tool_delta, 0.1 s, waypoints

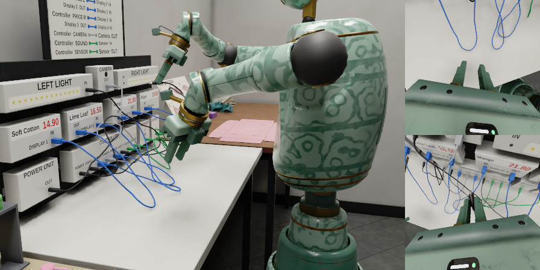R -144 107 1316, -50 86 -10, -21 -1 98, 11. L -70 267 955, -36 86 36, 71 0 71, 28. Base. Camera 425, 0 22 98, 100 0 0

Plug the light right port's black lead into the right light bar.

R523529510487499524489 L500500500 B500500500
